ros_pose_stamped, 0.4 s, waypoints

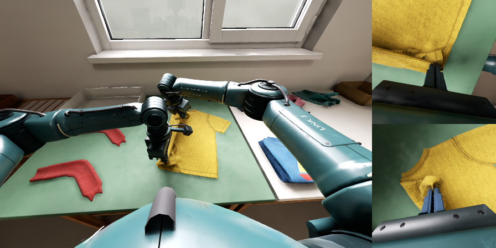R 593 -62 44, 28 -26 -92, -70 -71 -1, 4. L 368 32 36, -1 0 -100, -97 25 1, 2. Base. Head -8 43. Camera 111 -12 436, 73 -10 -68, -14 -99 0
right_pose: {position: {x: 0.5927, y: -0.0621, z: 0.0443}, orientation: {x: 0.907, y: -0.374, z: 0.184, w: 0.069}}
right_gripper: {position: 0.0037}
left_pose: {position: {x: 0.3681, y: 0.0316, z: 0.0362}, orientation: {x: 0.614, y: -0.790, z: -0.004, w: 0.003}}
left_gripper: {position: 0.0024}
base: {forward: 0.0000, left: 0.0000, turn_left: 0.000}
head: {pan: -0.140, tilt: 0.749}

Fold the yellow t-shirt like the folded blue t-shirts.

right_pose: {position: {x: 0.5914, y: -0.0669, z: 0.0348}, orientation: {x: 0.906, y: -0.374, z: 0.184, w: 0.069}}
right_gripper: {position: 0.0052}
left_pose: {position: {x: 0.3675, y: 0.0278, z: 0.0316}, orientation: {x: 0.614, y: -0.789, z: -0.004, w: 0.004}}
left_gripper: {position: 0.0050}
base: {forward: 0.0000, left: -0.0001, turn_left: 0.000}
